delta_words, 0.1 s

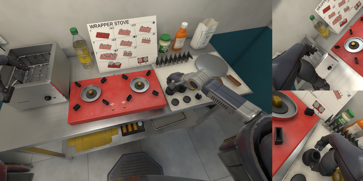R 211 611 415, 0 100 0, -30 0 95, 45, tips 15 18 124, 23 77 126, 6 78 125, -10 40 66, -21 39 59. L -424 355 270, 0 100 0, -8 0 -100, 96, tips 15 12 123, 21 -106 124, 4 -106 125, -13 -107 122, -28 -104 102. Base. Head -7 57. Camera 667, 0 84 54, 100 0 0

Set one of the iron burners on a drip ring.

R down 9 away 1 tipaway 0 close 8t501508499i500495499m500496499r500500499l501500500 L right 0 B500500500
